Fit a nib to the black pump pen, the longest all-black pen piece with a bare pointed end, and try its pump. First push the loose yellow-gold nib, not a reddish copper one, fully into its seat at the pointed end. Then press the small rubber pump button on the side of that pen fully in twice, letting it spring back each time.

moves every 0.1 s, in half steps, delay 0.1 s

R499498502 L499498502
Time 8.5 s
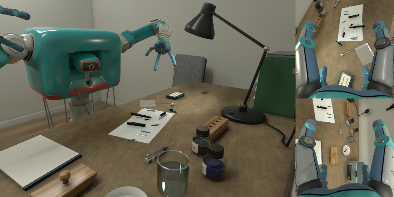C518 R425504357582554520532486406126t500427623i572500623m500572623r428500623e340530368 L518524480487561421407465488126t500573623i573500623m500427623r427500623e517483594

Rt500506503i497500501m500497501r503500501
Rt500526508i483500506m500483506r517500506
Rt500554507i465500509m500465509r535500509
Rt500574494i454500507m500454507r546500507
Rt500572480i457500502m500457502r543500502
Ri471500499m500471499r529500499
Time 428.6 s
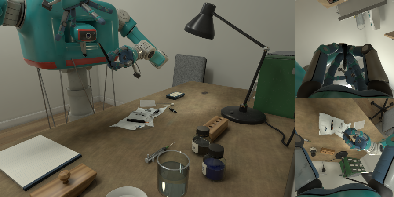C518 R454493416530591528568459561126t500395599i604500600m500603601r396500601e385478361 L468520426440512421575543450011t500513621i512500621m500488621r488500621e518530536

R531488512486516514500 L512494492469496511500t501483489i478502485m505520487r519502488
R533490513484516513500 L511494493469496514500t501483489i478502485m505520487r519502488
R533492513484514513500 L509494495468498515500t501483489i478502485m505520487r519502488
R533494513485514516500e557462525 L511492493471498518500t501483489i478502485m505520487r519502488
R531498512485516516500e546448526 L512492492474498520500t501483489i478502485m505520487r519502488
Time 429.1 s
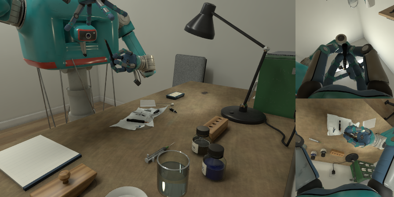C518 R463492418520597511581478555126t500395599i604500600m500603601r396500601e402469366 L471519424443480421571537440011t500513621i512500621m500488621r488500621e500544537

R531498512484516513500e542448528 L511492493476498524500t501483489i478502485m505520487r519502488
R531500512487514513500e539450531 L511494493478498528500t501483489i478502485m506520487r519502488
R531502512487512513500e537448534 L510492490480500528500t501483489i478502485m506520487r519502488
R530504511487514513500e537454537 L510492490485500529500t501483489i478502485m506520487r519502488
R528502510487514513500e537466537 L512490492491498531500t501483489i478502485m506520487r519502488
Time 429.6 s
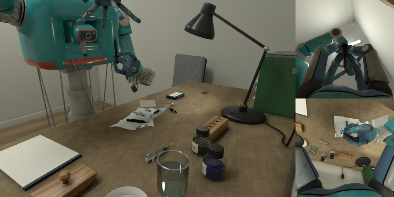C518 R472493421506600495590496544126t500395599i604500600m500604601r396500601e414455375 L475517421452451427562540432011t500513621i512500621m500488621r488500621e481551530

R525502510489512511500e537474537 L511492493497498533500t501483489i478502485m506520487r519502488
R523504510487510510500e533476536 L509492492499500530500t501483489i478502485m506520487r519502488
R521504509488510508500e530476536 L508492493500500526500t501483489i478502485m506520487r519502488
R519504508491510508500e527482534 L507494495501500521500t501483489i478502485m506520487r519502488
R517504508494508508500e524484531 L505494497500500516500t501483489i478502485m506520487r519502488
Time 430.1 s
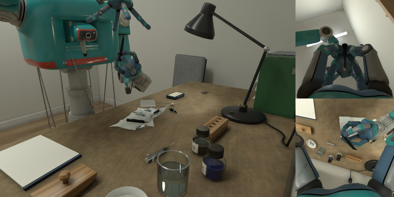C518 R478494422496599485593509535126t500395599i604500600m500604601r396500601e424447385 L478515419467439428550553432011t500513621i512500621m500488621r488500621e471551525

R511502506495504506500e515488522 L501494498501500508500t501483489i478502485m506520487r519502488
Lt501483489i478502485m506520487r519502488
Lt501483489i478502485m506520487r519502488
Lt501483489i478502485m506520487r519502488
R500498500 Lt501483489i478502485m506520487r519502488
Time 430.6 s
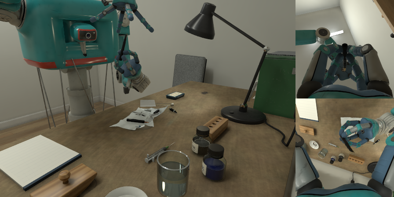C518 R480495423491598481594515531126t500395599i604500600m500604601r396500601e427444390 L479514418472437428546557432011t500513621i512500621m500488621r488500621e468551525

R500504500 L499502502504500498500t501483489i478502485m506520487r519502488
R501514498498500499500 L499506502511500496500t501483489i478502485m506520487r519502488
R501526496497500500500 L500510503516500492500t501483489i478502485m506520487r519502488
R502534494496500502500 L500512503520500488500t501483489i478502485m506520487r519502488
R503538492496500502500 L499512502520500488500t501483489i478502485m506520487r519502488
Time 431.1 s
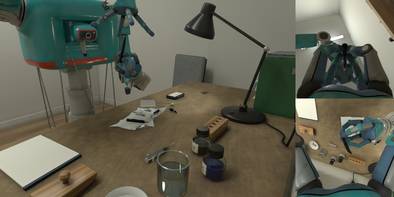C518 R481499422490598480594515530126t500395599i604500600m500604600r396500601e427446389 L479517419469445422549561437011t500513621i512500621m500488621r488500621e471552528

R502544491496500502500 L499510502517500491500t501483489i478502485m506520487r519502488
R502542491 L499506502512500494500t501483489i478502485m506520487r519502488
R502536494497500500500 Lt501483489i478502485m506520487r519502488
R502528494 Lt501483489i478502485m506520487r519502488
R500518497499500502500 Lt501483489i478502485m506520487r519502488
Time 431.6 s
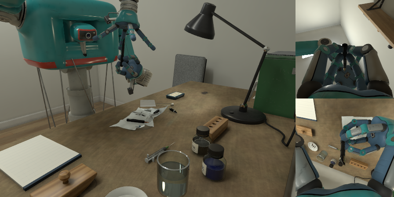C518 R482511420489597477594518530126t500395599i604500600m500604600r396500601e429452389 L479519419466456417553564445011t500513621i512500621m500488621r488500621e479551533

R498508499499500502500 Lt501483489i478502485m506520487r519502488
R500502500 Lt501483489i478502485m506520487r519502488
Lt501483489i478502485m506520487r519502488
Lt501483489i478502485m506520487r519502488
Lt501483489i478502485m506520487r519502488
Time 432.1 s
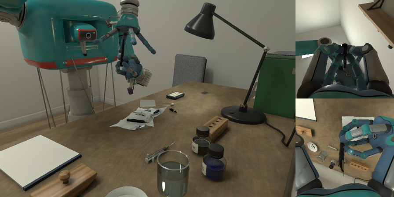C518 R482513419488597477594518530126t500395599i604500600m500604600r396500601e430454389 L479519419466456417553564445011t500513621i512500621m500488621r488500621e479551533

R493498499499500502500 L499498502500500503500t501483489i478502485m506520487r519502488
R485498496499502504500 L499498502501500506500t501483489i478502485m506520487r519502488
R481498492499502507500 L497498500499502507500t501483489i478502485m506520487r519502488
R479498491499500507500 L498498499499502507500t501483489i478502485m506520487r519502488
R483502492499500504500 L500498500499500504500t501483489i478502485m506520487r519502487
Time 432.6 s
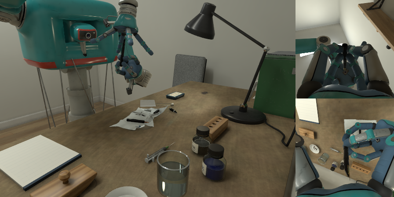C518 R479513418485596476593521529126t500395599i604500600m500604600r396500601e429454388 L479519419467455417550566444011t500513621i512500621m500488621r488500621e478551533

R491508495 Lt501483489i478502485m506520487r519502487
R496508499 Lt501483489i478502485m506520487r519502487
Lt501483489i478502485m506519487r519502488
Lt501483489i478502485m506519487r519502488
Lt501484489i478502485m506519487r519502488
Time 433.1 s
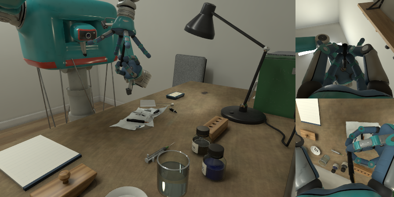C518 R477515417483596476593523529126t500395599i604500600m500604600r396500601e428455386 L479519418468454417549567444011t500512621i512500621m500488621r488500621e477552533

Lt501484489i478502485m506519487r519502488
R499498502 Lt501484489i478502485m506519487r519502488
R498498503497500498500 L499498502498500496500t501484490i478502486m506519488r519502488
R496500505497500495500 L499498502497500495500t501484490i478502486m506519488r519502488
R496498505497498495500 L499496502497498495500t501484490i478502485m506519487r519502488
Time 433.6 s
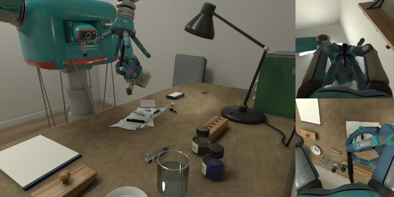C518 R477515417485596475593523529126t500395599i604500600m500604600r396500601e428455387 L479519419467454418550566443011t500512621i512500621m500488621r488500621e477552532

R496498505 Lt501484490i478502485m506519487r519502488
R498498503 Lt501484490i478502485m506519487r519502488
Lt501484490i478502485m506519487r519502488
Lt501484490i478502485m506519487r519502488
Lt501484490i478502485m506519487r519502488
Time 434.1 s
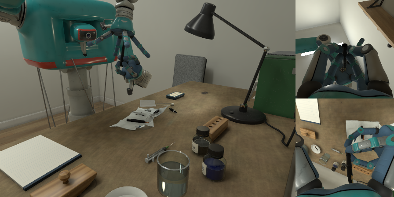C518 R477515418486596474593521529126t500395599i604500600m500604600r396500601e428454386 L479519419467453418551564443011t500512621i512500621m500488621r488500621e477552532

R499496502500500497500 L499498502498500499500t501484490i478502485m506519487r519502488
R499496502498500496500 L500498500498500496500t501484490i478502485m506519487r518502488
R497498500 Lt501484490i478502485m506519487r518502488
Lt501484490i478502485m506519488r518502488
R499500502 Lt501484490i478502485m506519488r518502488
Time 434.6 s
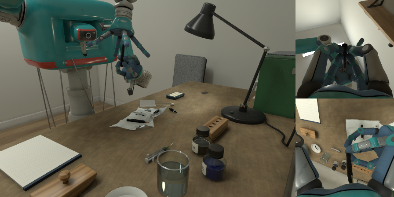C518 R476515418488596473594520529126t500395599i604500600m500604600r396500601e427454386 L479519418467453418552563443011t500512621i512500621m500488621r488500621e477551532

R497502500 Lt501484490i478502485m506519488r518502488
R498504499 Lt501484490i478502485m506519488r518502488
R498504499 Lt501484490i478502485m506519488r518502488
R497502500 Lt501484490i478502484m506519487r518502488
R497502500 Lt501484490i478502484m506519487r518502488
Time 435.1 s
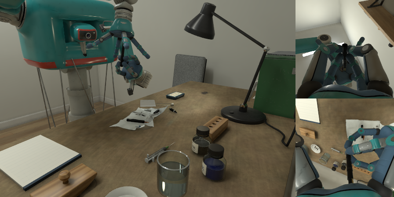C518 R476517417488596473594520529126t500395599i604500600m500604600r396500601e427455386 L479519418467453418552563443011t500512621i512500621m500488621r488500621e477551532

Lt501484490i478502484m506519487r518502488
Lt501484490i478502485m506519488r518502488
Lt501484490i478502485m506519488r518502488
Lt501484490i478502485m506519488r518502488
Lt501484490i478502485m506519488r518502488
R499500502e499492502 Lt501484490i478502485m506519488r518502488
R498502499e499494502 Lt501484490i478502485m506519488r518502488
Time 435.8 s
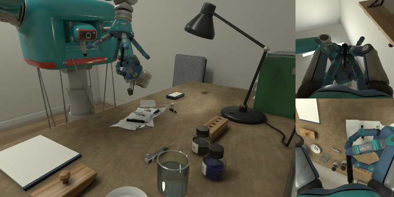C518 R476517417488596473594520529126t500395599i604500600m500604600r396500601e427455386 L479519418467453418552563443011t500512621i512500621m500488621r488500621e477551532

R498504499e498500499 Lt501484490i478502485m506519488r518502488
R498504499e500506497 Lt501484490i478502485m506519488r518502489
R497504500 Lt501484490i477502485m506519488r518502489
R497504500 Lt502484490i477502485m506519488r518502489
R497504500 Lt502484490i476502483m507519488r518502489
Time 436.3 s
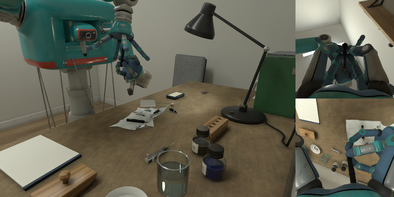C518 R476518417488596473594520529126t500395599i604500600m500604600r396500601e427455385 L479519418467453418552563443011t500513621i512500621m500488621r488500621e477551532

R498504499 Lt502483490i476502483m507519488r518502489
L497496500t502483490i476502483m507519488r518502489
R499500502 Lt502483489i476502482m507519488r518502489
Lt502483489i476502483m507519488r518502489
Lt502484489i476502483m507519488r518502489
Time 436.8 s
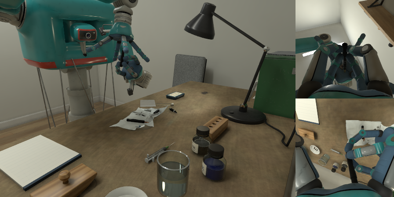C518 R476519417488596473594520529126t500395599i604500600m500604600r396500601e427456385 L479519419467453418552563442011t500513621i512500621m500488621r488500621e477551532

Lt502484489i476502483m507519488r518503489
R499494502 Lt502480485i470502475m506523484r522502485
R500488503 Lt502479485i469502474m506524483r523502484
R501482506 Lt502479485i468502473m506525482r524502483
R501480508 Lt502479485i471502476m506526481r525502482
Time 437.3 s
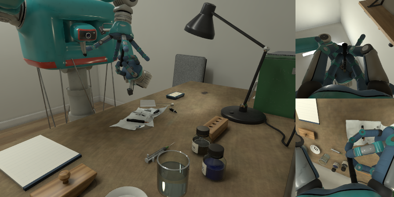C518 R476519417488596473594520529126t500395599i604500600m500604600r396500601e427455385 L479519419467453418552563442010t500512621i512500621m500488621r488500621e477551532

R502478507 Lt502478485i470502476m506527480r526502481
R502478507 Lt502478484i470502475m506527479r526502480
R501484506 Lt502478485i470502475m506527480r526502481
Lt502478485i470502475m506527480r526502481
Lt502478485i470502475m506527480r526502481
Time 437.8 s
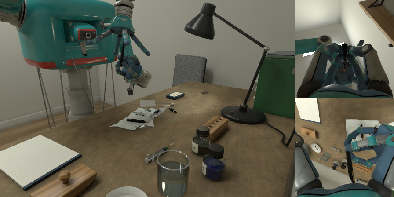C518 R477514418488596473594520529126t500395599i604500600m500604600r396500601e428453387 L479519418467453418552563443010t500512621i512500621m500488621r488500621e477551532

Lt502478485i470502475m506527480r526502481
Lt502478485i470502475m506527480r526502481
R503498502 Lt502478485i470502475m506527480r526502481
R508502506498500503500 L499498502500502503500t502478484i470502474m506527479r526502480
R511504509496502505500 L499498502502502504500t502478484i470502474m506527479r526502480
R513502510495502503500 Lt502478484i470502475m506527479r526502481
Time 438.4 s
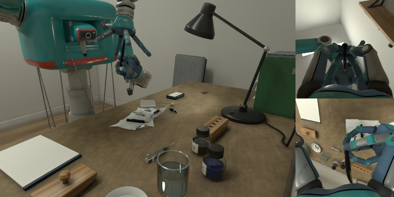C518 R477514419487595472593521529126t500395599i604500600m500604600r396500601e429453388 L479519418467453418552563442010t500512621i512500621m500488621r488500621e477551532

R508502506496500502500 Lt502478484i470502475m506527479r526502481
R502504501499500502500 Lt502478484i470502475m506527479r526502481
R498504499 Lt502478484i470502475m506527479r526502481
R498502499 Lt502478484i470502475m506527479r526502481
R497500500 Lt502478484i470502475m506527479r526502481
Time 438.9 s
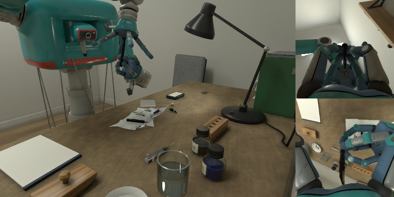C518 R479516420485594470593524527126t500395599i604500600m500604600r396500601e431454391 L479519418467453418551564443010t500512621i512500621m500488621r488500621e477551532

Lt502478484i470502475m506527479r526502481
R499498502 Lt502478484i470502475m506527479r526502481
Lt502478484i470502475m506527479r526502481
Lt502478484i470502475m506527479r526502481
Lt502478484i470502475m506527479r526502481
R500500500 Lt502478484i470502475m506527479r526502481
Lt502478484i470502475m506527479r526502481
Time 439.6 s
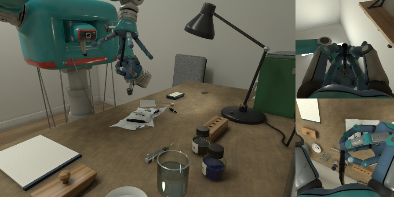C518 R479516420485594470593524527126t500395599i604500600m500604600r396500601e431454390 L479519418467453418551564443010t500512621i512500621m500488621r488500621e477551532

R497502500 Lt502478484i470502475m506527479r526502481
R497502500 Lt502478484i470502475m506527479r526502481
R498502499 Lt502478484i470502475m506527479r526502481
R498502499 Lt502478484i470502475m506527479r526502481
R498502499 Lt502478485i470502475m506527480r526502481
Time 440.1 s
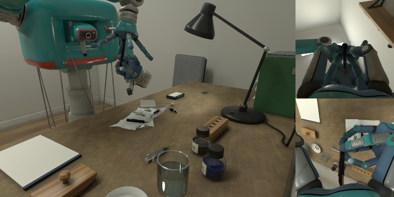C518 R479517419485594470593524527126t500395599i604500600m500604600r396500601e431455390 L479519418467453418551564443010t500512621i512500621m500488621r488500621e477551532

R497502500 Lt502478485i470502475m506527480r526502481
Lt502478484i470502475m506527479r526502481
Lt502478484i470502475m506527479r526502481
Lt502478484i470502474m506527479r526502481
Lt502478484i470502474m506527479r526502481
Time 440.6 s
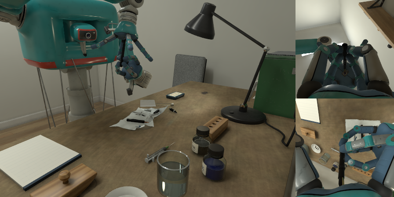C518 R479518419485594470593524527126t500395599i604500600m500604600r396500601e431455390 L479520418467453418551564443010t500512621i512500621m500488621r488500621e477551532

Lt502478484i470502474m506527479r526502481
R498502499 Lt502478484i470502474m506527479r526502481
R498504499 Lt502478484i470502474m506527479r526502481
R497504498 Lt502478484i470502474m506527479r526502481
R497504498 Lt502478484i470502474m506527479r526502481
Lt502478484i470502474m506527479r526502481
Lt502478484i470502474m506527479r526502481
Lt502478484i470502474m506527479r526502481
Lt502478484i470502474m506527479r526502481
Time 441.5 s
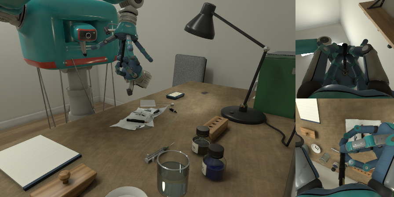C518 R479519419485594470593524528126t500395599i604500600m500604600r396500601e431456390 L479520418467454418551565443010t500512621i512500621m500488621r488500621e477551532

R497504500 Lt502478484i470502474m506527479r526502481
R496506499 Lt502478484i470502474m506527479r526502481
R494508498 Lt502478484i470502474m506527479r526502481
R494510498 Lt502478484i470502474m506527479r526502481
R494510498 Lt502478484i470502474m506527479r526502481
Lt502478484i470502474m506527479r526502481
